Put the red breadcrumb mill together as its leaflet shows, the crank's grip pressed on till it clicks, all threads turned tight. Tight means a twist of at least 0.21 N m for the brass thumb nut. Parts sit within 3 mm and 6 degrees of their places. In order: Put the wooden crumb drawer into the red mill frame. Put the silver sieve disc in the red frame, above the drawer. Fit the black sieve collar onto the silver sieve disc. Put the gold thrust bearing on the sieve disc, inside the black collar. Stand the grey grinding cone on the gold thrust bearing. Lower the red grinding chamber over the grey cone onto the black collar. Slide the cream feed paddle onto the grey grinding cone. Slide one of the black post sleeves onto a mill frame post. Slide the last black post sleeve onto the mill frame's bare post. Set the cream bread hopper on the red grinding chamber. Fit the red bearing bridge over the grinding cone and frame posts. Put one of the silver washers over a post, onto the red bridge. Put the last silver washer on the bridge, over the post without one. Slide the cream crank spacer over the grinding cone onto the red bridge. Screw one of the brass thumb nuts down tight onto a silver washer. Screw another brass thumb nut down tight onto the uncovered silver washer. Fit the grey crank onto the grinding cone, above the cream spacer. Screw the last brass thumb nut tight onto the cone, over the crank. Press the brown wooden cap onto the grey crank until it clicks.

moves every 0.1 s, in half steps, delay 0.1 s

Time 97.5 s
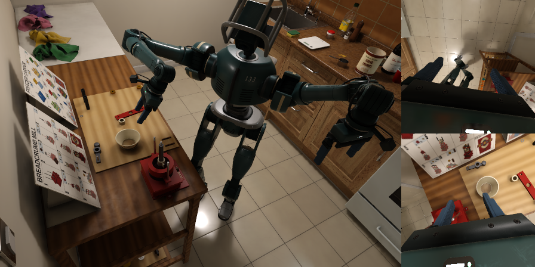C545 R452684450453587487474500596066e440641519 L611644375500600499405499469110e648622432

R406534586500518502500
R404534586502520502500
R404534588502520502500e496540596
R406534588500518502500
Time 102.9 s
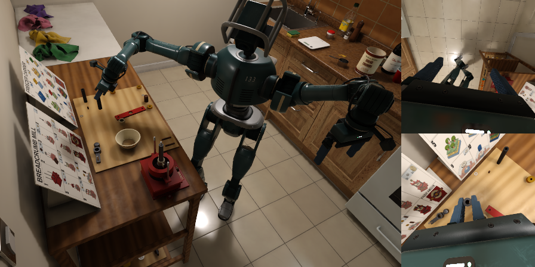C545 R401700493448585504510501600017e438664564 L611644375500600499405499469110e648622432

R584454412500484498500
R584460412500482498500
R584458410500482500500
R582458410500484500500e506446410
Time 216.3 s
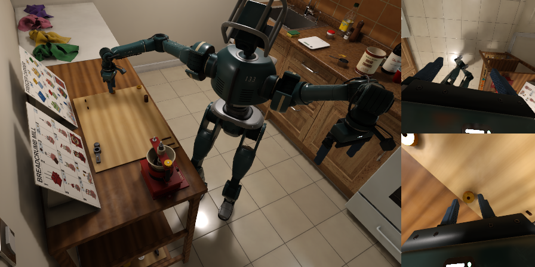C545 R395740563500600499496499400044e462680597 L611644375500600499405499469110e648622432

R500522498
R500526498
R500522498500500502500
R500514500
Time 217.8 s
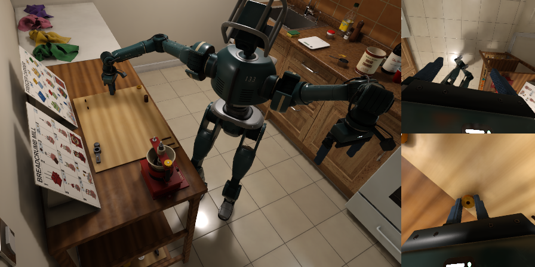C545 R395746563500600499496499400028e461680597 L611644375500600499405499469110e648622432

R502468494500498500500e502500502
R514450476500492500500e502500502
R528440454500482498500
R544444426500472498500
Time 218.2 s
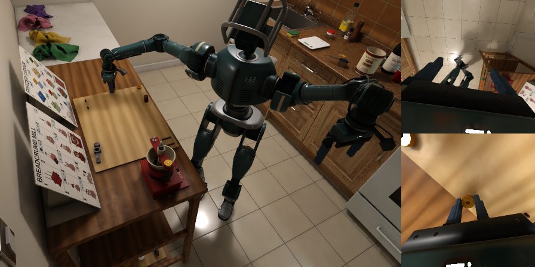C545 R396740561499600499499499400028e462680597 L611644375500600499405499469110e648622432

R556454404500464500500e490490494
R562460392500462500500e482494486
R564460392500460498500e472494476
R564458392500460498500e464490468
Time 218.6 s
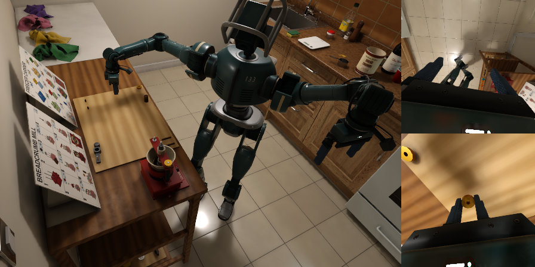C545 R407729542499600500523500403028e460678596 L611644375500600499405499469110e648622432

R563458390498460498500
R561458390498460498500
R562458392500460500500
R564460392500460500500
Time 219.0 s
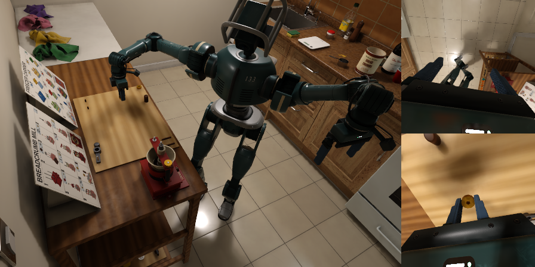C545 R421720519500600500550500414028e451674587 L611644375500600499405499469110e648622432

R564460392498460498500
R564458392498460498500
R562458394500460500500
R562458394500462500500
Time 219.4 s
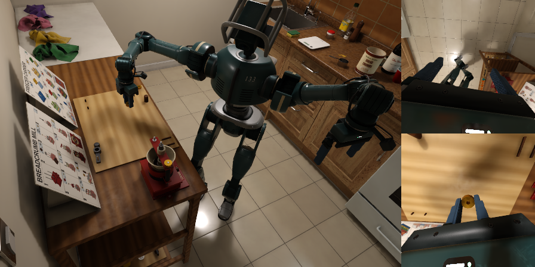C545 R435711496500600500574500432028e440667571 L611644375500600499405499469110e648622432

R562458392498462500500e473450390
R564458392498460500500e483448390
R562458394498460500500e495448386
R562460394498460498500
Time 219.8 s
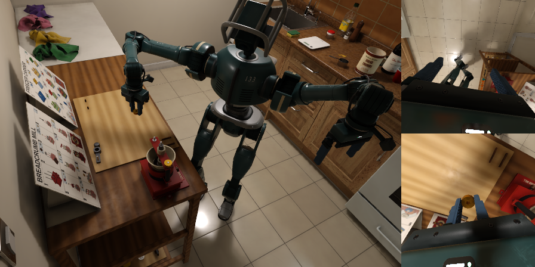C545 R449702473499600500590501457028e434656546 L611644375500600499405499469110e648622432

R562460394500462500500
R564460394500462500500
R562462396498462500500
R554476408498464500500
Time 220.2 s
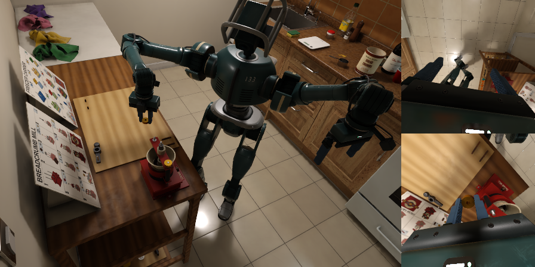C545 R463693451500600500599500485028e438648521 L611644375500600499405499469110e648622432

R544494424498470500500
R526514454498484500500e520498458
R508526484498494500500
R498520500
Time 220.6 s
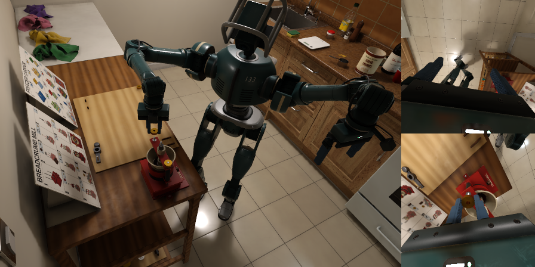C545 R472691435500600500600500506028e444645504 L611645374500600499405499469110e648622432

hold
hold
hold
hold
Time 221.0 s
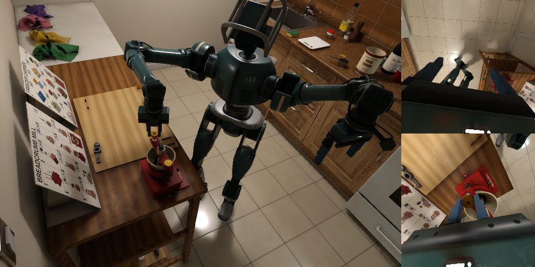C545 R472694434500600499600500507028e444646504 L611644375500600499405499469110e648622432

R500506500
R500512500
R500514500
R500512500
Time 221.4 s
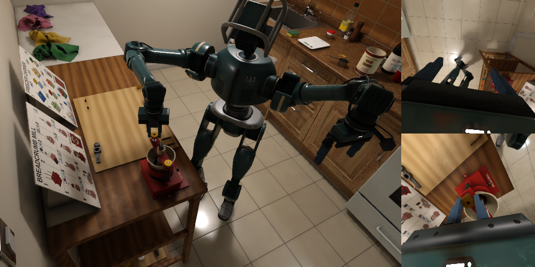C545 R472696434500600499600500507028e444647504 L611644375500600499405499469110e648622432

hold
hold
hold
R500504500
R500508500
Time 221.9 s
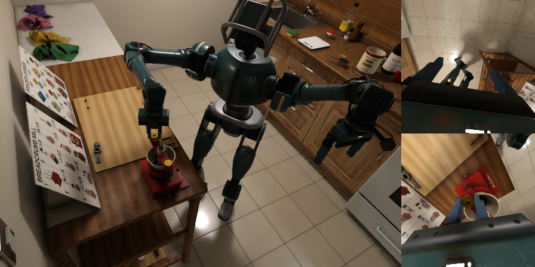C545 R472697434500600499600500507028e444647504 L611644375500600499405499469110e648622432

R500512500
R500510500500508500500
R500506500500548500500
R500504500500592500500
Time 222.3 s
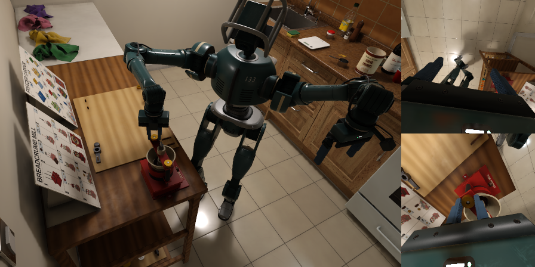C545 R472699435500600499600500504028e443648504 L611644375500600499405499469110e648622432

R500504500500614500500e502486504
R500504500500618500500
R500504500500620500500
R500504500500620500500e504488500
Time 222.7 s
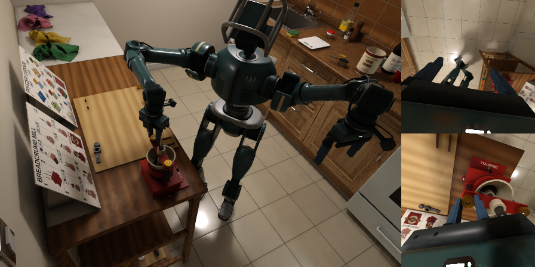C545 R472699435500600499576500435028e444646504 L611644375500600499405499469110e648622432

R500504500500618500500
R500504500498618500500
R500504500498618500500e504484504
R500504500500618500500
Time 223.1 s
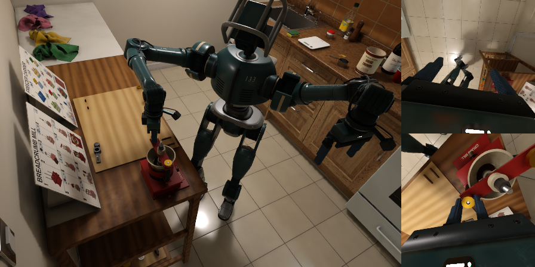C545 R472699434500600499498499400028e445644504 L611644375500600499405499469110e648622432

R498502500500618498500
R498502500498618500500
R498502500498620500500e506482502
R498502500498618500500
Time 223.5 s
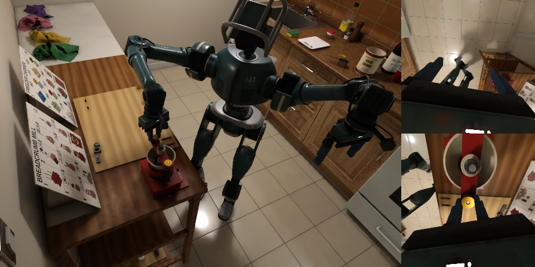C545 R472699434500600499422499437027e446641505 L611644375500600499405499469110e648622432

R498502502500618500500
R498502502500618500500e508480502
R500502502498618500500
R500502502498618500500
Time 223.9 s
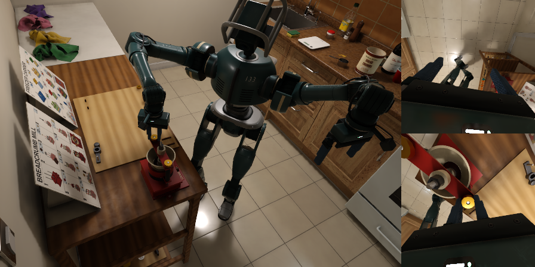C545 R472699434500600500402500520027e447637505 L611644375500600499405499469110e648622432

R500502502500618500500e512480500
R500502502500618500500
R500502500500618500500
R500502500500618500500
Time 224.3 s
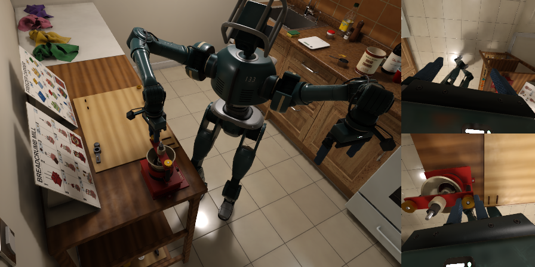C545 R472699434500600499452501588027e450632505 L611645375500600499405499469110e648622432

R500502500498618500500
R500502500498618500500e504492502
R500502500498618500500
R500502500498610500500
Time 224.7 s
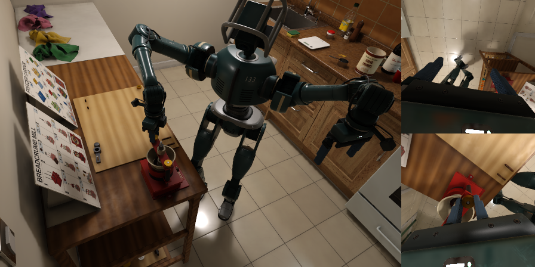C545 R472699435500600500537500593027e452629505 L611644375500600499405499469110e648622432

R500502500498570500500
R498502500498526500500
hold
hold
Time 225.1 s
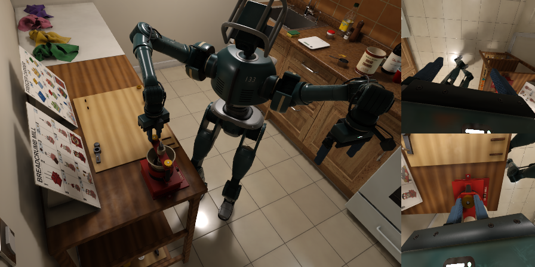C545 R472699435500600500579500561027e453627505 L611644375500600499405499469110e648622432

R498502500498500500510
hold
R500500498
hold
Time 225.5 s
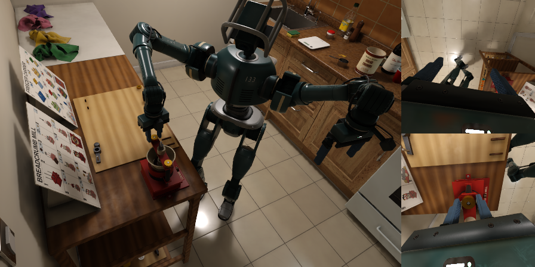C545 R472700435500600500579500561037e453627505 L611644375500600499405499469110e648622432

R502500498500474500500
R500500500500428500500
R500500500500398500500
R500500500500388500500e488516500
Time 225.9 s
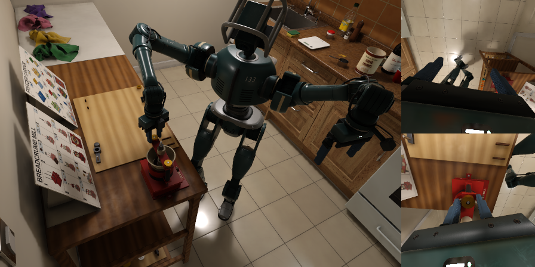C545 R472700434500600499562500578037e452629505 L611644375500600499405499469110e648622432

R500500500500386502500
R500500500500386502500
R500502500502386500500
R500502500502386500500
